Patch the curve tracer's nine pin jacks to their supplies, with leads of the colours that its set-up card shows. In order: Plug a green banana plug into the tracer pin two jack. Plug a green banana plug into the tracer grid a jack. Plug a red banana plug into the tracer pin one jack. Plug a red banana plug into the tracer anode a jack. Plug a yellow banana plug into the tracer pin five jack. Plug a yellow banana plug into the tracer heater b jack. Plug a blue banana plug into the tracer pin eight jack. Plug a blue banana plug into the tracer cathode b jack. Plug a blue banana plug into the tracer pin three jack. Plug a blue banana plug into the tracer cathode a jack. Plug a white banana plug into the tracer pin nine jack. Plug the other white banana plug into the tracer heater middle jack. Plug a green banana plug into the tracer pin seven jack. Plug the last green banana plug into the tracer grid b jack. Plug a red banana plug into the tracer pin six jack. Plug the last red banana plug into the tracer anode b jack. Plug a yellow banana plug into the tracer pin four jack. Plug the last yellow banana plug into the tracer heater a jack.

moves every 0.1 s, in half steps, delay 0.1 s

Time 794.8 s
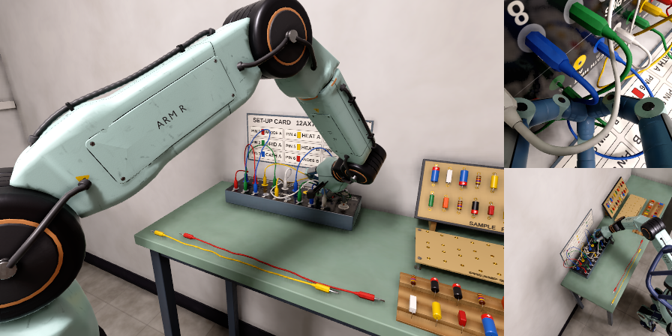C521 R546585451482550584487414549000t500491631i508501634m493501634e504495361

hold
Rt500512491i478491480m522490480
R497500501496500499500t500513490i476490477m524489477
R497500501482500498500
R497500501463500495500t500513490
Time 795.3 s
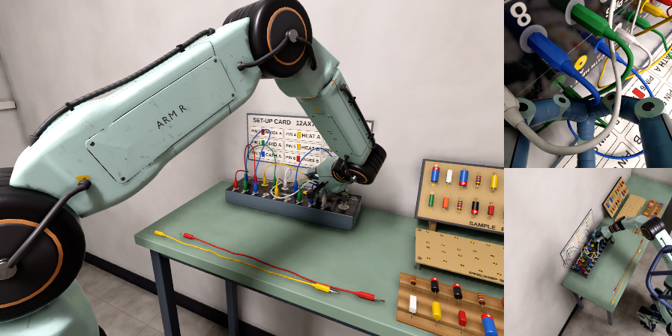C521 R546585451482551584487414550000t500491631i508501634m493501634e504495361

R500498500456502493500
R502498501456502493500i475489477
R501498503454502492500
R499502502458500491500t500514489
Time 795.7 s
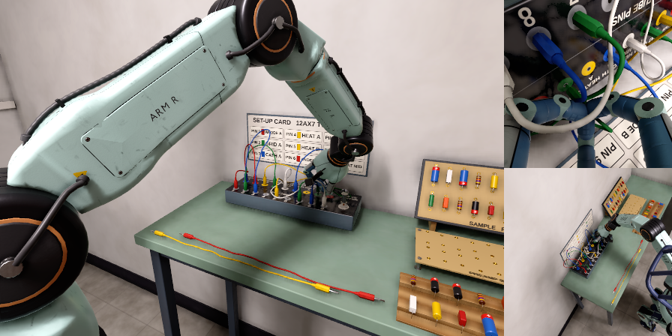C521 R546586451486574565484433572000t500491631i508501634m493502634e499491364

R500508500474500495500m524488477
R501516498490502498500
R500520500i475489476
R499524502
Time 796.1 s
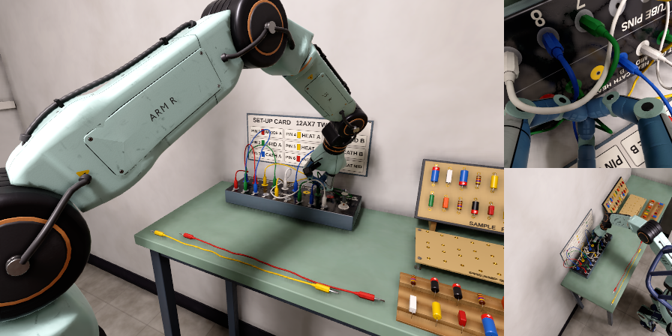C521 R546587451490586550482449584000t500492632i508501634m493502634e497492367

R499526502
R500524500
R499526502
hold
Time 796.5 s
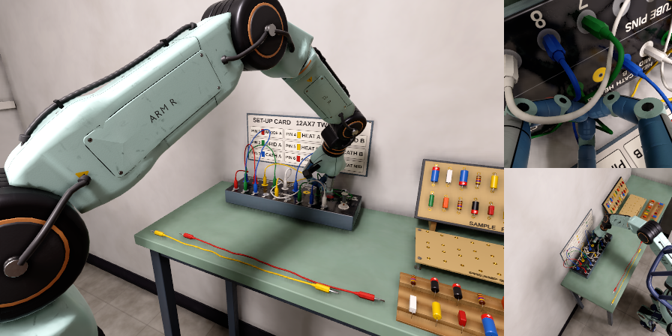C521 R546588451491586550482449584000t500492631i508502634m493502634e497493367

hold
R499524502
hold
R499526502
R499528502
R499532502
hold
R499534504
Ri475488477
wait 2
R499516502t500511491i477489480m522488480
R499502502t500504496i488495490m511494490
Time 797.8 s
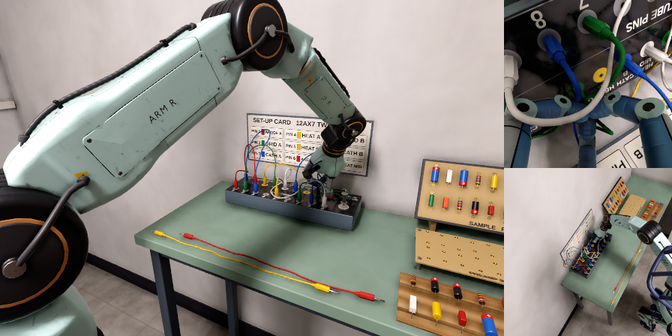C521 R546588451491586550482449584000t500492631i508502633m493503633e497493367

R500494500t500495500i501503497m498503497
R501488496t500492501i506507499m493506499
R502468488i507508500m492507500
R500454477i506507500m493505501
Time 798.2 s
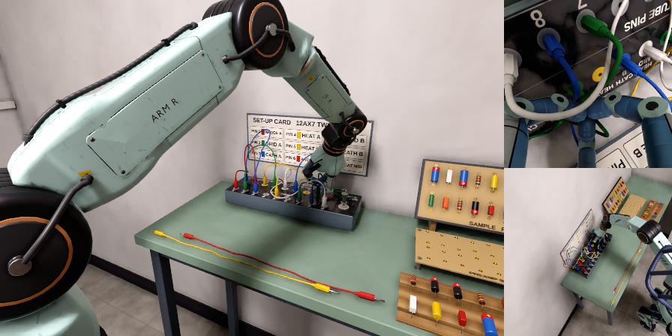C521 R546587451490586549482450585006t500488631i510504632m491504631e497492367

R487442455499500502500i502502501m497502501
R469436438497500503500
R448452426494500506500i499499500m501499500
R430476424491500512500
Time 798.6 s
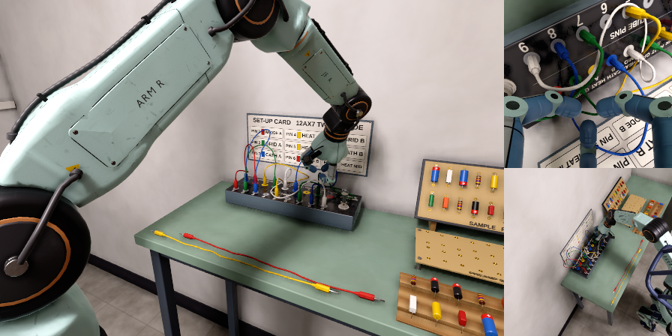C521 R543575441489587549483450585018t500484632i515509633m485509633e492480360

R418494428488502515500
R412504436486502516500i500499500
R405512451485502518500
R398520463485502518500
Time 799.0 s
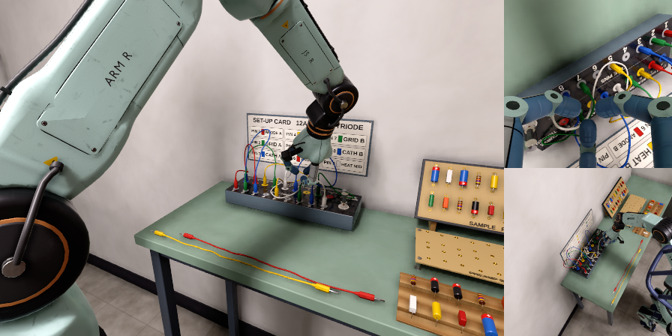C521 R524572424481589541489456589017t500484632i514508633m486508632e481467351

R394526476485502518500
R393530485484504520500
R398538489484504520500
R398542487485502518500
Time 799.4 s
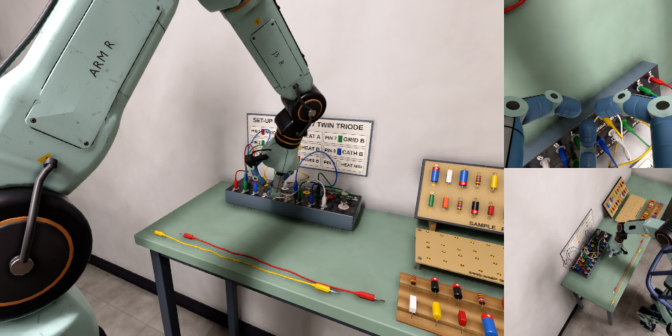C521 R501578419470590532497465594017t500484632i514508633m486508632e475464352

R400544487488502515500
R402548488489502513500
R402550488491502512500
R405550487495500509500
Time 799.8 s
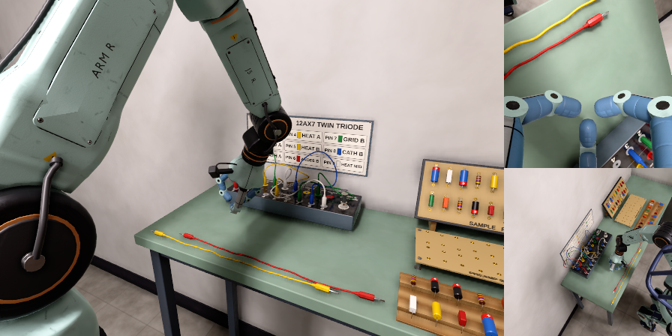C521 R479589416461589525502474597017t500484632i514508633m486508632e472465356

R416548486
R431544490497500501500
R455540494
R478534496
